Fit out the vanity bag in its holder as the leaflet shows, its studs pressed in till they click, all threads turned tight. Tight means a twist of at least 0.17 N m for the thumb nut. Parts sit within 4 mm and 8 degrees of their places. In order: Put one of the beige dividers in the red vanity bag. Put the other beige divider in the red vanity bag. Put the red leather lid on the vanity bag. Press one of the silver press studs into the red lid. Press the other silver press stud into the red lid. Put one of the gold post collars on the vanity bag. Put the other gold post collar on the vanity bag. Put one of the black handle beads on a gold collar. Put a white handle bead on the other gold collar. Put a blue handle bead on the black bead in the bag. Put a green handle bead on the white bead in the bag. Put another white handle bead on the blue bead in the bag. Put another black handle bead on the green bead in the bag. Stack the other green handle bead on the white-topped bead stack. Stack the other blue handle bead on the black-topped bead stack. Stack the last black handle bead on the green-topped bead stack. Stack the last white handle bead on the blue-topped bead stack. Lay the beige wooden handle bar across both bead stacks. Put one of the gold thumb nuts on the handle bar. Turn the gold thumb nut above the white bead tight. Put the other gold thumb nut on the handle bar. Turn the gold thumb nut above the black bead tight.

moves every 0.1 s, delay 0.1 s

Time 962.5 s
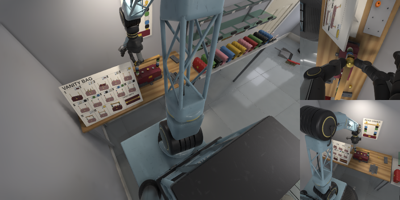C560 R478644409500600500436500577018t500478675i530610668m500519678r470611668e517506325

R501499500500517500500t500518493i500492505m500471486r500492505
R501500500501518500500t500521491i500492504m500466482r500493504
R500500500501518500500t500524489i500491504m500461479r500496502
R501499500500517500500t500528487m500457475r500498501
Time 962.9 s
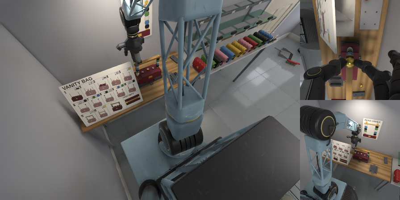C560 R478644409500600500461500592018t500478675i530600674m500519678r470600674e515506324

R501500500500517500500t500531485m500453471r500498501
R501500500500518500500t500532484m500452469
R501499500500517500500
R500499500500513500500
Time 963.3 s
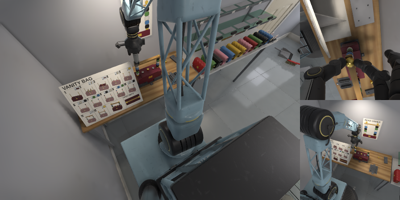C560 R478644409500600500485500599017t500479675i530595676m500519677r470598675e515506324

R500499500500509500500
R501500500500507500500
R501500500500506500500
R500500500500500500500
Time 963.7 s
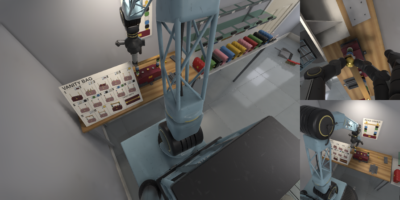C560 R478644409500600500497500600017t500479675i530595676m500519677r470598675e514506324

hold
hold
hold
hold
R500500500500503500500
